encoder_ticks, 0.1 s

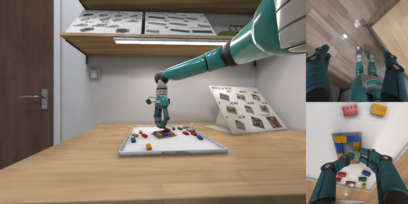R joints 108 100 -90 96 103 -78 39, 486 -465 48, 1 0 -100, 94 -34 1, 12, tips 0 -16 145, 12 13 146, -12 13 147. L joints 138 69 -85 103 -63 95 -26, 470 156 219, 0 0 -100, 0 -100 0, 126, tips 0 75 145, 12 -74 147, -12 -74 147. Torso joints 385. Base. Head -46 0. Camera 158 -65 162, 70 -72 0, -72 -70 0
3281,3182,1023,3138,3219,1164,2488,12,0,-16,145,12,13,146,-12,13,147,3614,2838,1086,3224,1328,3129,1754,126,0,75,145,12,-74,147,-12,-74,147,385,0,0,2048,1526,2047

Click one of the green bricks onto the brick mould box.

3279,3183,1023,3143,3213,1169,2483,0,0,-9,143,12,9,144,-12,7,145,3614,2838,1086,3224,1328,3129,1754,126,0,75,145,12,-74,147,-12,-74,147,385,0,0,2048,1528,2047
